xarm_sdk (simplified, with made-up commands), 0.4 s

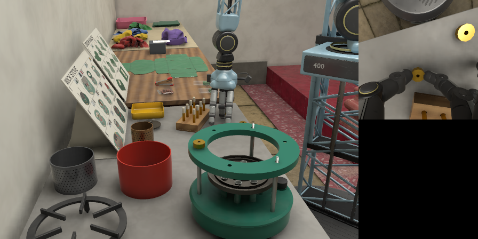R 255 -379 23, 0 0 -100, 87 50 0, 19, tips 0 -23 175, 30 110 168, 0 19 177, -30 111 168. Base. Camera 1301 381 540, -66 -64 -39, -68 73 -3
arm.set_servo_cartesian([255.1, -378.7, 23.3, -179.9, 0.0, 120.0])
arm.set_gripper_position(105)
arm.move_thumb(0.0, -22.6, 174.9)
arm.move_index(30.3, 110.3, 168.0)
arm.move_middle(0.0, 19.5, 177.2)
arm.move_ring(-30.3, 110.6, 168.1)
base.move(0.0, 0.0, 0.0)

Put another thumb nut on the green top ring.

arm.set_servo_cartesian([271.8, -361.3, 52.2, -179.9, -0.1, 125.3])
arm.set_gripper_position(23)
arm.move_thumb(0.0, -4.7, 168.0)
arm.move_index(30.3, 97.4, 174.8)
arm.move_middle(0.0, -9.5, 164.2)
arm.move_ring(-30.3, 99.7, 174.7)
